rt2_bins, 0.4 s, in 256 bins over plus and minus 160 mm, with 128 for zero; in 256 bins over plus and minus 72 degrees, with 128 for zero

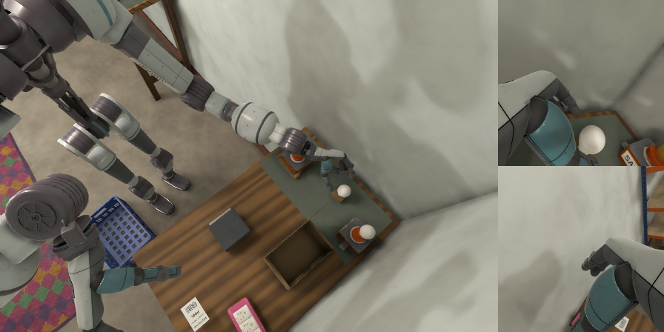R 661 -308 539, 77 19 -62, 7 -97 -21, 119, tips 21 -14 152, 30 130 154, 6 130 155. L 928 296 91, 70 -44 -56, -53 -85 0, 51, tips 21 -9 153, 22 -107 155, 9 -54 93. Base. Camera 779 -163 1083, -18 31 -93, 87 50 0

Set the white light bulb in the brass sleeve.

0 128 128 128 128 128 128 0 128 128 128 128 128 128 128 128 128 138 122 120 127 126 133 163 128 123 128 128 132 128 128 128 128 128 128 128
